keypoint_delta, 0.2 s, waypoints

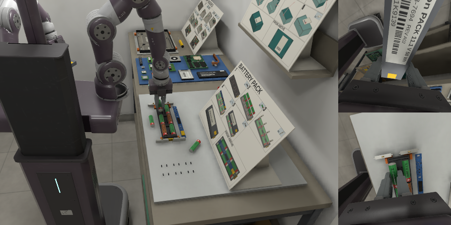R -14 718 994, -1 100 9, 99 0 17, 17. L -531 694 1319, 31 94 -14, 41 0 91, 59. Base. Camera 781, 2 61 79, 100 -4 0

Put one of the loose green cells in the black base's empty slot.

R500520498505500500495500500 L501500500493500491504500510 B500500500
